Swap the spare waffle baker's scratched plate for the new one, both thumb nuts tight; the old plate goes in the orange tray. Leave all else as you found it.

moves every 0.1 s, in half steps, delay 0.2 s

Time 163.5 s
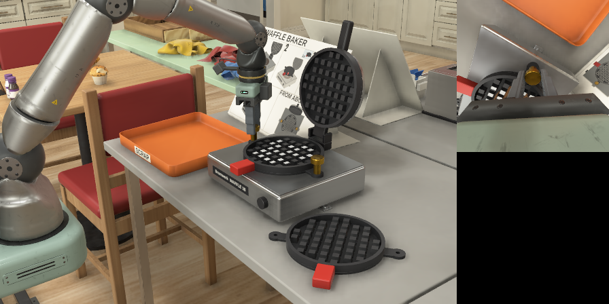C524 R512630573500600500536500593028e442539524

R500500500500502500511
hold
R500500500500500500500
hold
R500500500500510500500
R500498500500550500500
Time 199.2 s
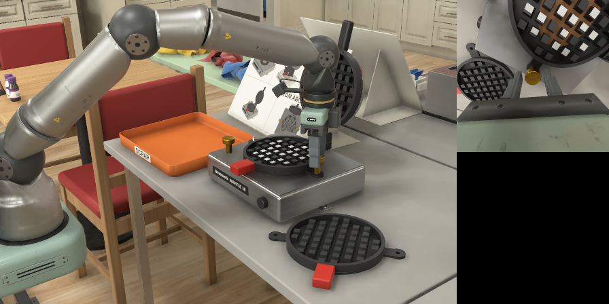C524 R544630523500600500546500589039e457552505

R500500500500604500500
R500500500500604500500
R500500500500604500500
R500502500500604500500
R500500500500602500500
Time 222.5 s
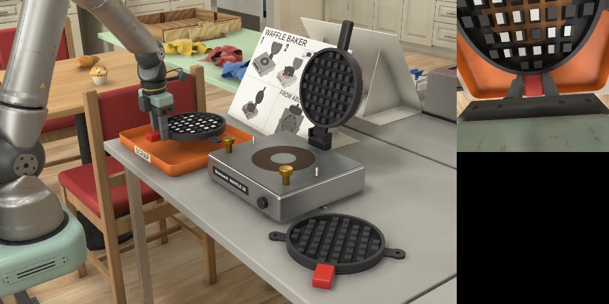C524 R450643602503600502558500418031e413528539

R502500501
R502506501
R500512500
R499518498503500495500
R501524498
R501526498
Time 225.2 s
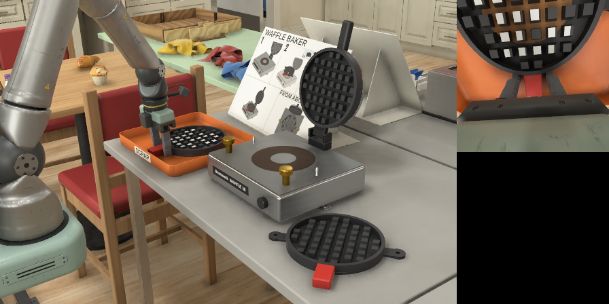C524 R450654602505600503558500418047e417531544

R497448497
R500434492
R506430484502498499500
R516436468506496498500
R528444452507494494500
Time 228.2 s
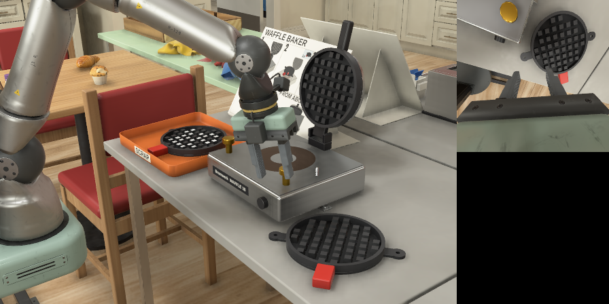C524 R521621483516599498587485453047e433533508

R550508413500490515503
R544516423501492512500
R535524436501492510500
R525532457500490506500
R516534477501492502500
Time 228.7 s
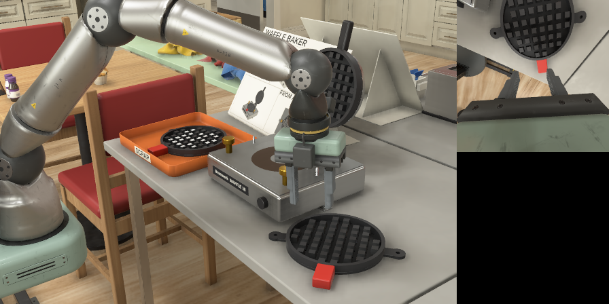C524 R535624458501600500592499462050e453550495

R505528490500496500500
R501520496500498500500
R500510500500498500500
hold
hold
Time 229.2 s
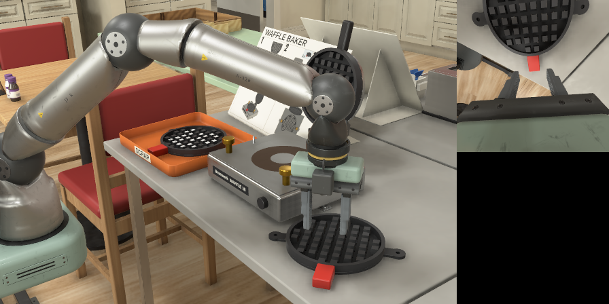C524 R537631455500600500594500466050e457555492

R500510500500500500497
R500522500500500500496
R500540500
R500552500500500500497
R502560499
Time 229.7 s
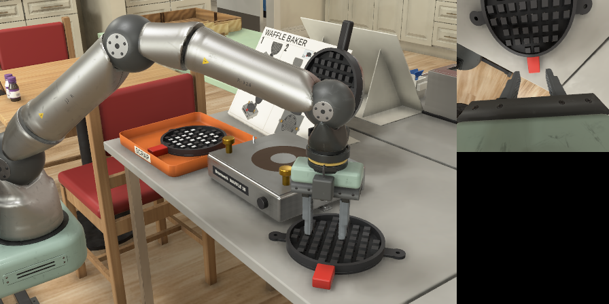C524 R537636455500600500594500466046e458556492

R502558501500498500496
R501548502
R500540500
R500534500
R501530502
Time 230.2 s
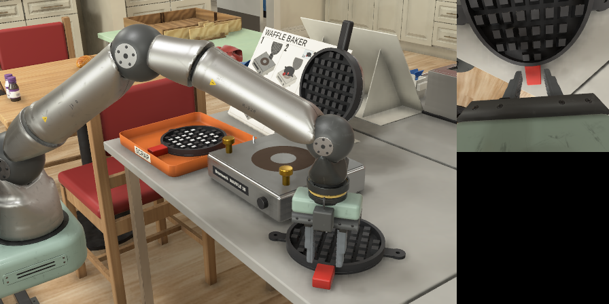C524 R537650455499600500594501467039e461560491

R501520504
R502512506
R502504508
hold
hold
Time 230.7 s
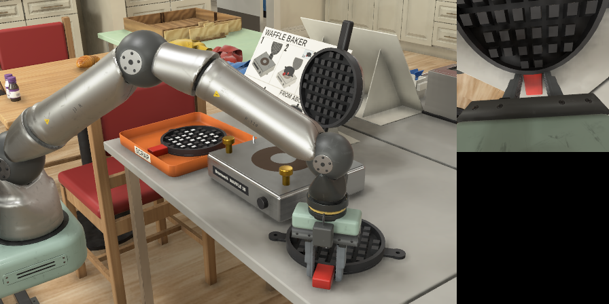C524 R538655456499600500594501467039e462562491

R501500502499500498460
hold
R501500502500500500500
hold
hold
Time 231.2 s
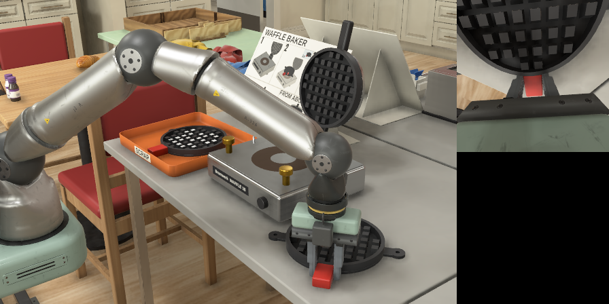C524 R538655456500600500594500467031e462561491

hold
R500498500
R500496500502500499500
R500488500
R500480500504500499500
R501470502508500498500
R502466499
R502464499
R501464502506500498500
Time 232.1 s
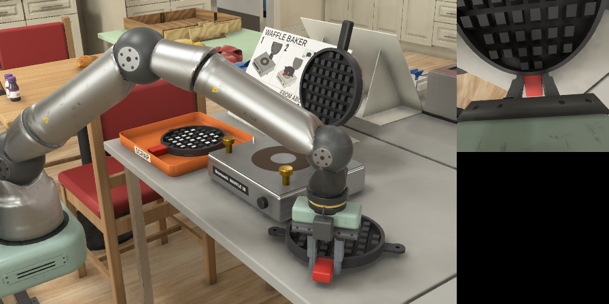C524 R538650456500600501594500467032e461560491

R499470502
R500480500
hold
R500494500505500496500
hold
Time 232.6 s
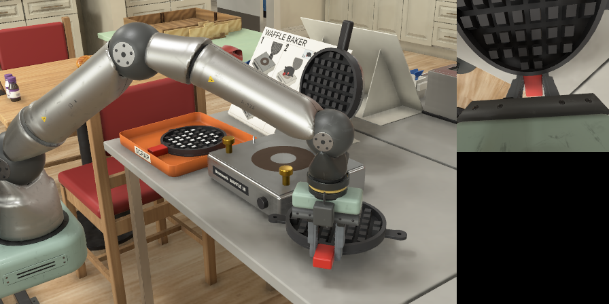C524 R538645456500600502594500467031e459558491

R501496502
hold
hold
R498492501506502498500
R498486501
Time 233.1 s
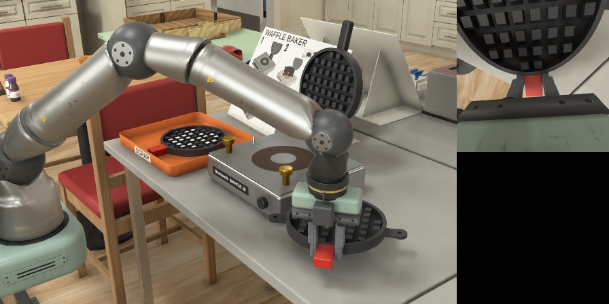C524 R538645456501600503594500467031e459558490

R498476501504502499500
R497466503502504499500
R497456503504506499500
R495450504504506499500
R493446506504506499500
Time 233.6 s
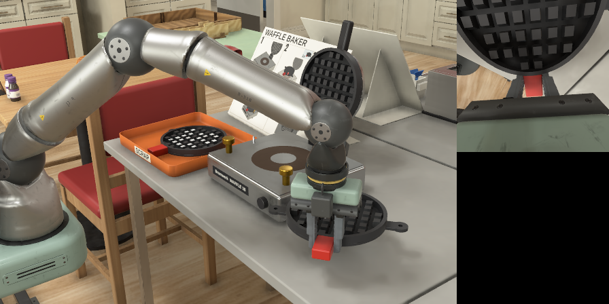C524 R537637457501600504593500463031e457555491

R491442511502508499500
R487448520502510499500
R482456532504512499500
R474468547504514499500
R469476559504516499500
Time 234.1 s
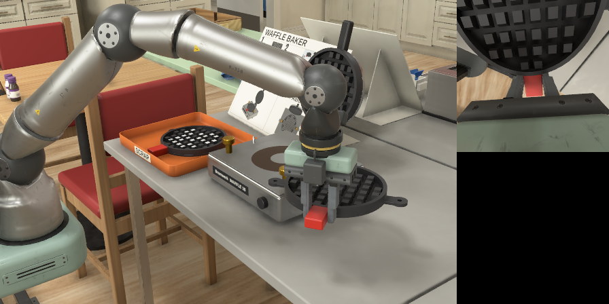C524 R534625461501600503590500456031e452549495

R463486575504516499500
R459492583504518499500
R457496589504520499500
R458496591504520499500
R458496593504518499500
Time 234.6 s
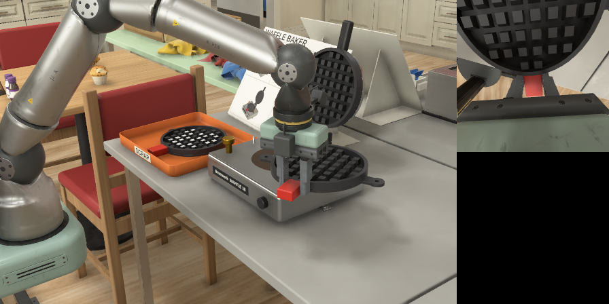C524 R524622481502600502580500441031e440537506

R458496593504518499500
R458498593506520498500
R460498593506520498500
R466498591504518499500
R469498588503516497500
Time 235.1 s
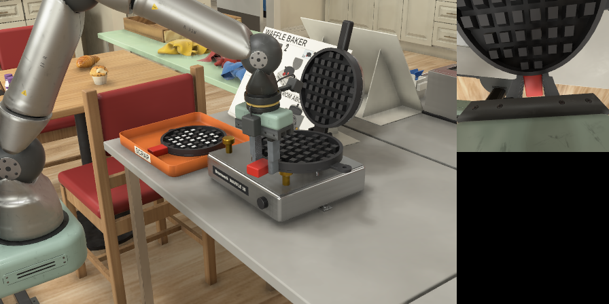C524 R512623509502600502566501425031e428530516

R476498582503514497500
R482498576503512497500
R489502564503508497500
R494508550503506497500
R500512535503504497500
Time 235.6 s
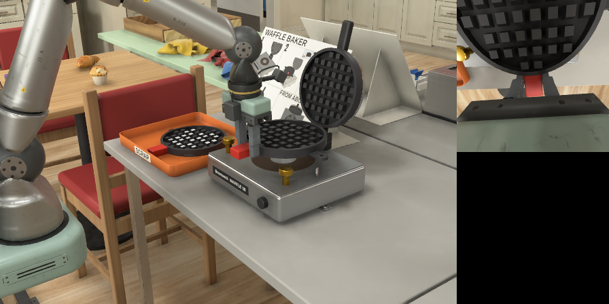C524 R506624529502600502556500417031e423528521

R501514527
R502512514
R502510506501502496500
R502508501
R501504502
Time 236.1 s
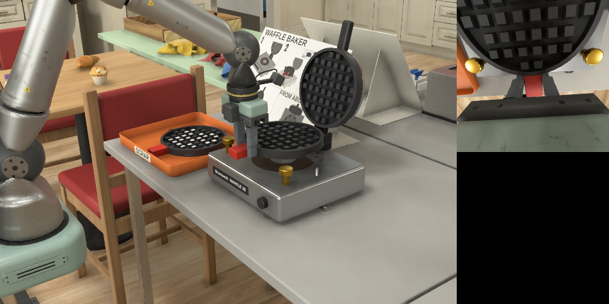C524 R506628534502600502555500416031e425529524

hold
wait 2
R502496501
R502500501
R502504501503500495500
R500506500
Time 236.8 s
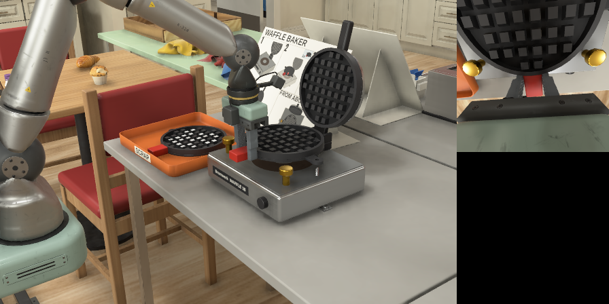C524 R507630534502600502554500416031e426529524

R500506500
R500506500
R502506501
R502506501
R501506502
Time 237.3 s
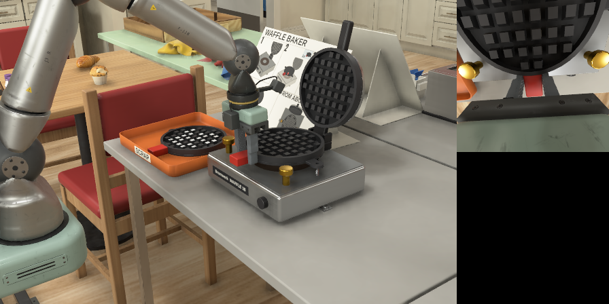C524 R507633534503600502554500416031e427530524

R500506500
R500506500
R500506500
R500506500
R500508500
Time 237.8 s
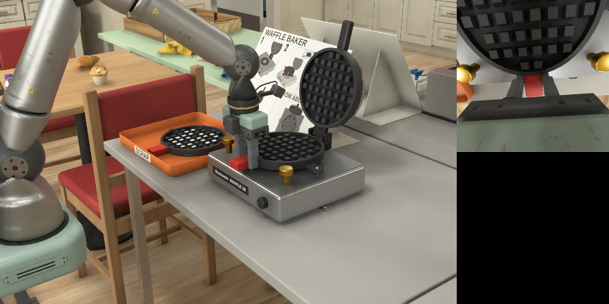C524 R507635534503600502554500416031e428530525

R501506502
R501502502
R502500499
hold
R500496500
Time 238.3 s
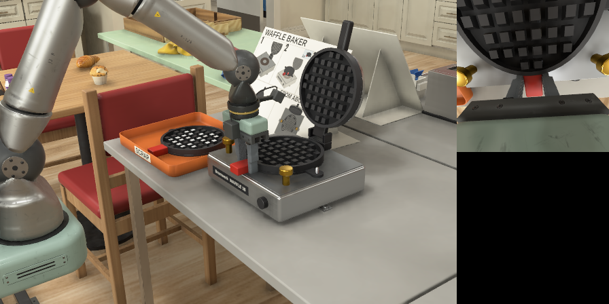C524 R507638534503600502554500416031e429531525

hold
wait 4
R502500499500500500516
hold
hold
hold
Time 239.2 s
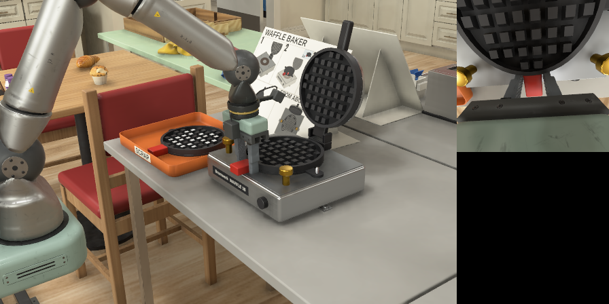C524 R507637534503600501554500416047e429531525

hold
hold
R498492501
R498482501
R498464499499500502500
R498452499497498505500
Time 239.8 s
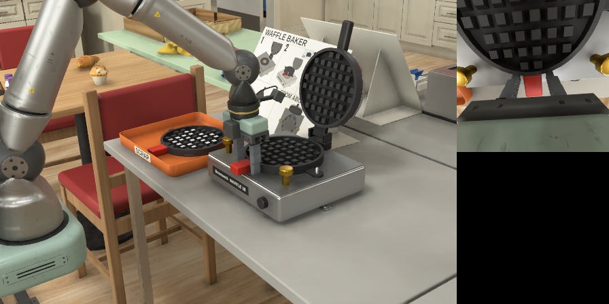C524 R507636534503600502554500416047e428530524

R495446504497494503500
R491446511499486502500
R486458525499470502500
R484474538499456502503
R481488549500444500500
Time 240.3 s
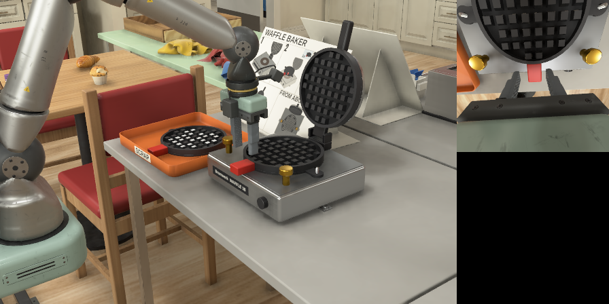C524 R505623536501600500561500421047e422528524

R479496556500434500500
R478500561500430500500
R480500560500432500500
R482500553500440500500
R484500546500448500500
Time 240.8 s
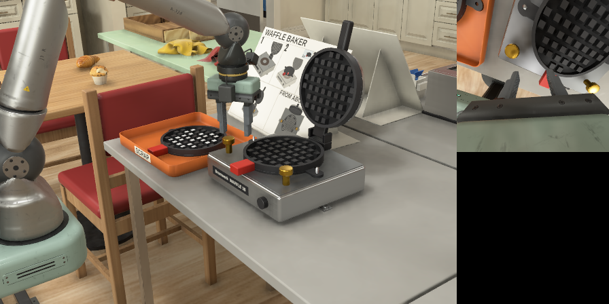C524 R500621550500600500595500468050e420527525

R487500533501462502500
R492500521500478500500
R498500509500490500500
hold
hold
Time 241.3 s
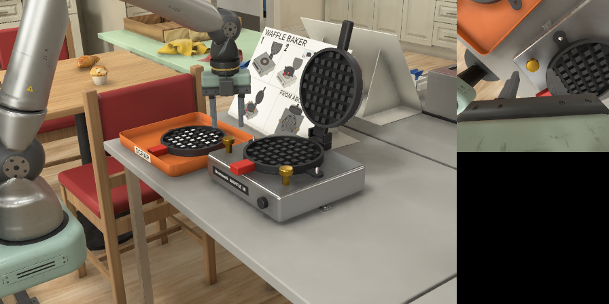C524 R496621560500600500600500505050e420527526

R500500500
R500502500500500500497
R500504500
R500508500500500500497
R500516500
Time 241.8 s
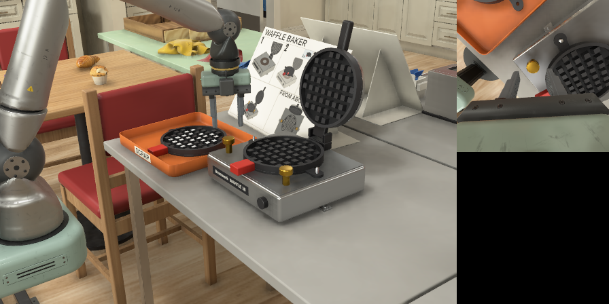C524 R496621560500600500600500506047e420527526

R500524500500500500497
R500530500
R500534500
R500530500
R500526500
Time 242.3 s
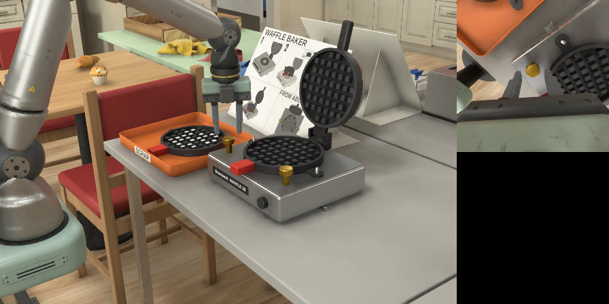C524 R496627560500600500600500506041e423528527

R500518500
R500512500
hold
hold
R500500500500500500460
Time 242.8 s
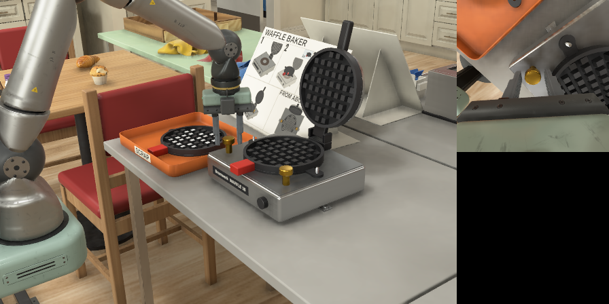C524 R496632560500600500600500506041e424529528

R500500500500500500460
R500500500500500500470
hold
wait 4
R500494500
R500486500
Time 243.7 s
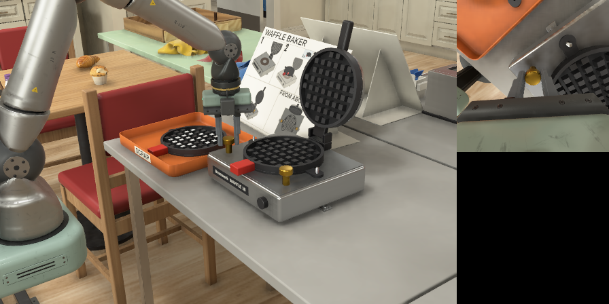C524 R496632560500600500600500506028e424529528

R502474501500498500500
R505468503500494500500
R508466506500482500500
R514470511500470500500
R522480519500456500500
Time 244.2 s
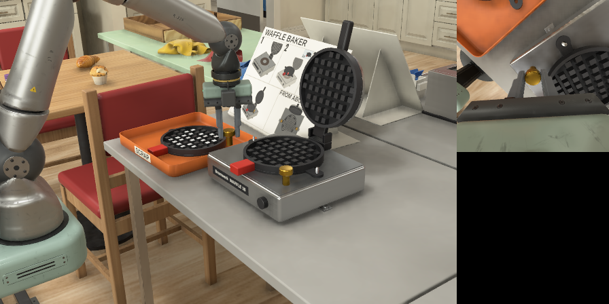C524 R498625561500600500599500515028e423528527

R528488523500444500500
R530492525500438500500
R532492524500436500500
R533494526500436500500
R531494527502436499500
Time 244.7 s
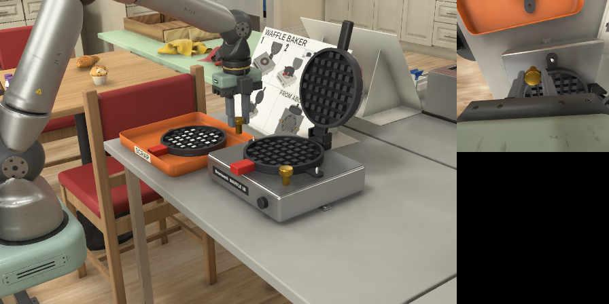C524 R505622567500600499580501560028e429532528

R527496521502442499500
R522496519500452500500
R517496514500466500500
R511498509500478500500
hold
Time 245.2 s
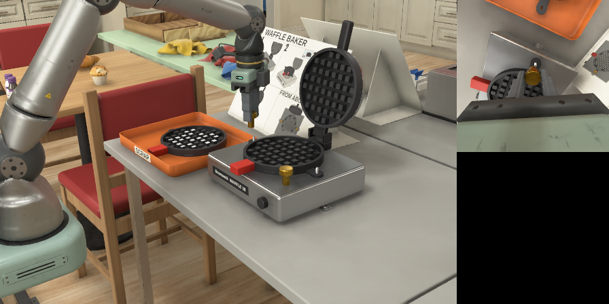C524 R511621572500600500542500591028e436536529

hold
hold
R500498500
R500500500
R500504500
R500508500
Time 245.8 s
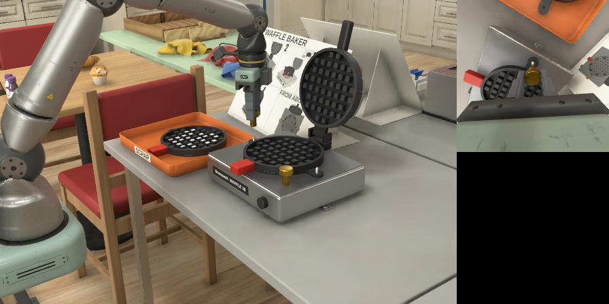C524 R512621573500600500538500593028e437536529

R500514500
R500520500
R500522500
R500520500
R500516500
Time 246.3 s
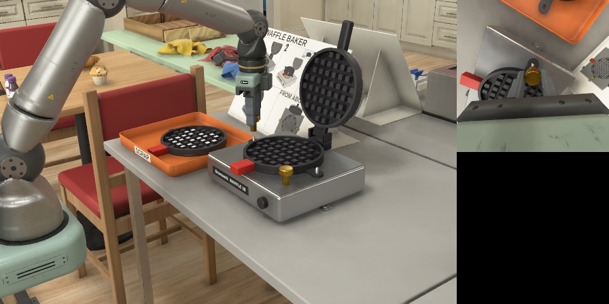C524 R512625573499600500538501593028e438537529

R500512500
R500508500500498500500
R500506500
hold
hold
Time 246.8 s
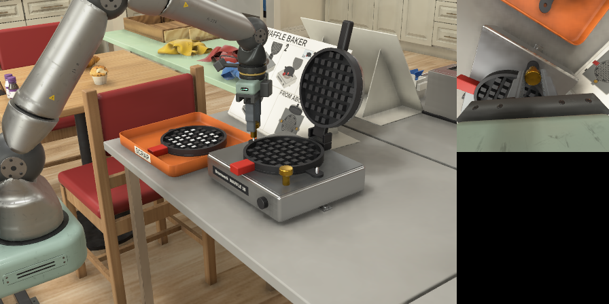C524 R512628573499600500537501593028e439538530

hold
R500500500
R500504500
R500506500
R500508500
R500506500
R500504500500508500500
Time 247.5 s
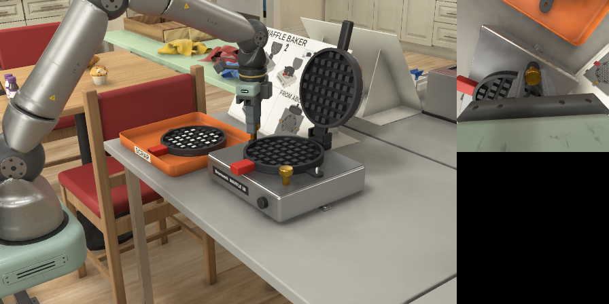C524 R512630573499600500537500593028e440538530

R500504500500544500500
R500504500500584500500
R500504500499602498500
R500504500499604498500
R500504500500604500500
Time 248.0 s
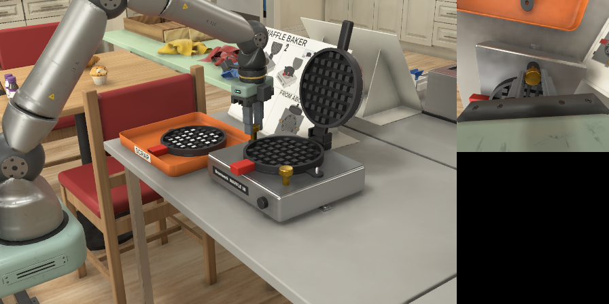C524 R512630573500600500579500562028e438538533

R500504500500606500500
R500504500500606500500
R500504500500604500500
R500504500500604500500
R500504500500606500500
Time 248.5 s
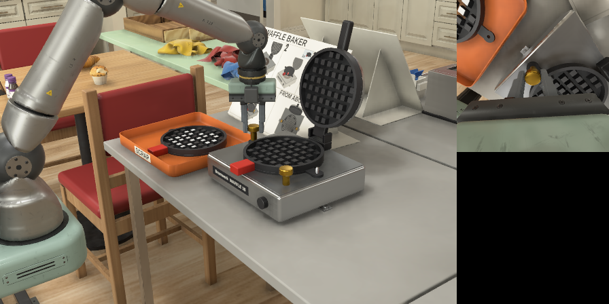C524 R512630573500600500595500468028e436538538

R500504500500606500500
R500504500500606500500
R500504500500606500500e488504531
R500504500500606500500
R500504500498604501500
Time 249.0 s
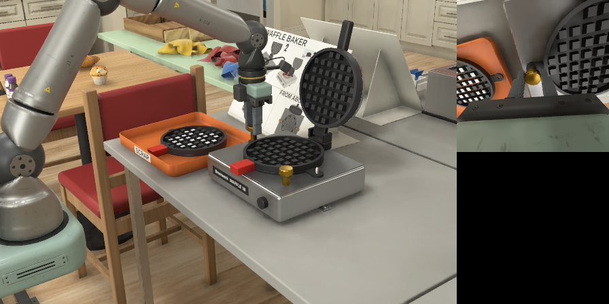C524 R512630573500600500515500401028e433538544

R500504500498604501500
R500504500500606500500
R502504499498606501500
R500504500498606501500
R500504500500606500500
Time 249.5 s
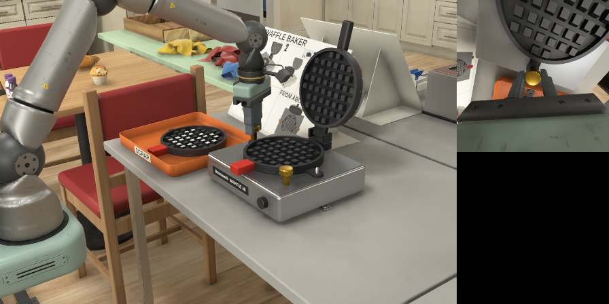C524 R512630573500600500433500426028e430540551

R500504500500606500500
R500504500498598501500
R500504500498560501500
R500504500500522500500
hold
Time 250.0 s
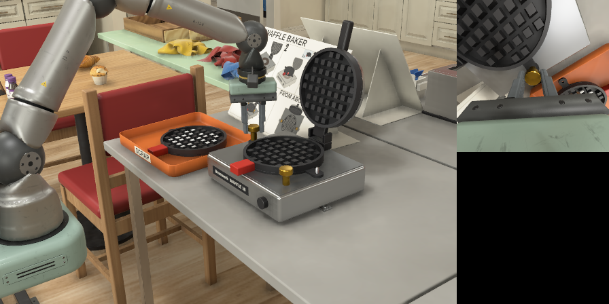C524 R512630573500600500400500501028e428542557

hold
R500500500
hold
hold
hold
R500500500500500500511
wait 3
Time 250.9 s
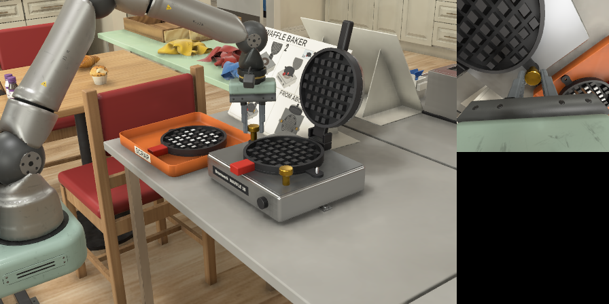C524 R512630573500600500400500503039e428541557

R500500500500498500500
R500502500500464500500
R500504500500422500500
R501502498500402500500
R500500500500398500500
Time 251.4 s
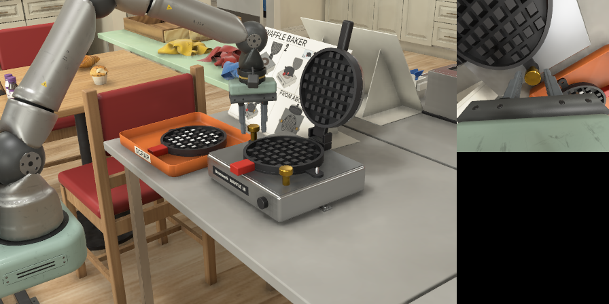C524 R512630573500600500403500475039e429541554

R500500500500396500500
R500500500500396500500
R500498500500396500500
R500500500500396500500
R500500500500396500500
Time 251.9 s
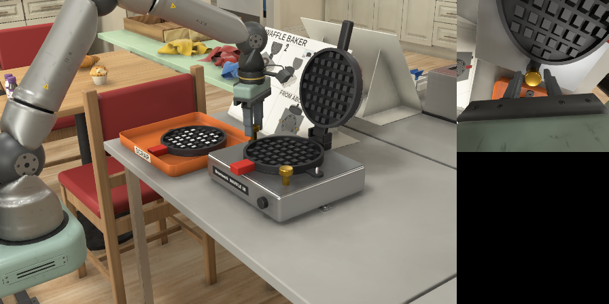C524 R512630573500600500468500405039e431539547

R500500500500396500500
R500498500500396500500
R500500500500396500500
R500500500500398500500
R500500500500398500500
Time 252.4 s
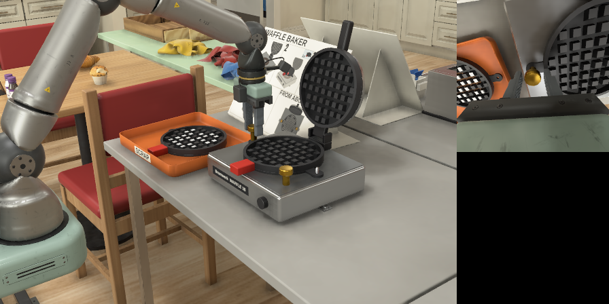C524 R512630573500600500562500422039e434538541

R500500500500396500500
R500500500498396501500
R500500500498396501500
R500500500500396500500
R500500500501398502500
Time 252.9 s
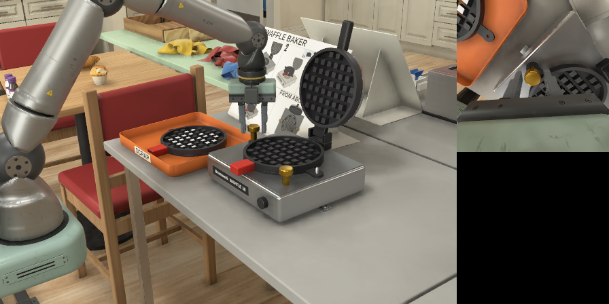C524 R512630573500600499600500509039e437538535

R500500500500396500500
R500500500500396500500e506500486
R498498501500400500500
R501500502500432500500
R500500500500474500500
